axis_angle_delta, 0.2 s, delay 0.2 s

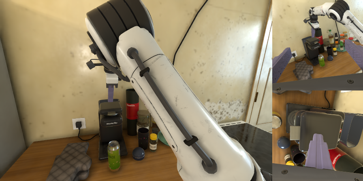R 543 -527 1241, 33 -26 -91, 64 -64 42, 0. L 267 84 1427, 31 -95 -9, -95 -31 -3, 128. Camera 119 -80 1427, 51 -83 -23, -85 -52 0

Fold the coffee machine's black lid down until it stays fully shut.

right position: -3.6 3.5 7.7; rotation: -0.30 -0.81 -0.50 0.1; gripper: 6.3
left position: 0.0 0.1 0.0
